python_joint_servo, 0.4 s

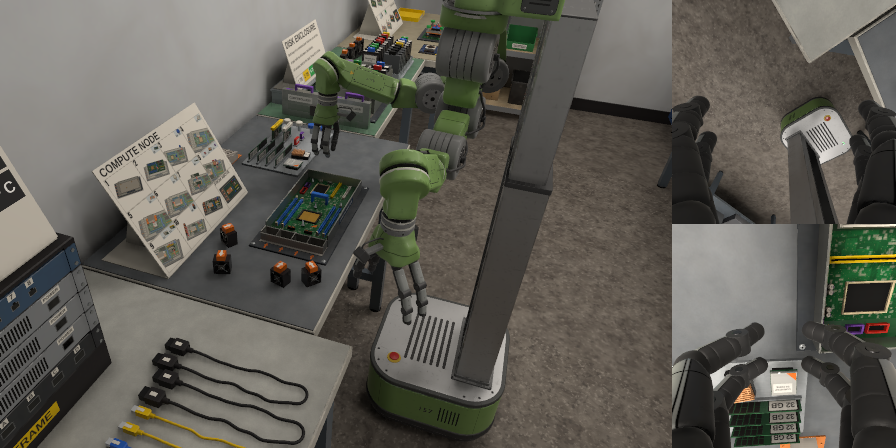R joints -19 -12 65 56 131 137 59, 477 -43 96, 0 5 -100, 1 100 5, 33, tips 18 -25 147, 18 24 147, -18 24 147, -18 -24 147. L joints 85 -18 86 46 66 -154 125, 115 607 179, 0 0 -100, 81 -58 0, 126, tips 18 74 147, 18 -74 147, -18 -74 147, -18 74 147. Torso joints 736. Base. Camera -8 1360 863, 24 -78 -58, -94 -33 4
right.servo_j([-0.339, -0.215, 1.134, 0.975, 2.292, 2.394, 1.026])
right.gripper.move(0.033)
right.move_thumb(0.018, -0.025, 0.147)
right.move_index(0.018, 0.024, 0.147)
right.move_middle(-0.018, 0.024, 0.147)
right.move_ring(-0.018, -0.024, 0.147)
left.servo_j([1.491, -0.308, 1.507, 0.810, 1.150, -2.695, 2.176])
left.gripper.move(0.126)
left.move_thumb(0.018, 0.074, 0.147)
left.move_index(0.018, -0.074, 0.147)
left.move_middle(-0.018, -0.074, 0.147)
left.move_ring(-0.018, 0.074, 0.147)
torso.move(0.736)
base.move(0.000, 0.000, 0.000)

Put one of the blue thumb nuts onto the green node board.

right.servo_j([-0.107, -0.193, 1.154, 0.915, 2.274, 2.388, 0.796])
right.move_ring(-0.018, -0.024, 0.146)
left.servo_j([1.491, -0.308, 1.506, 0.811, 1.149, -2.695, 2.176])
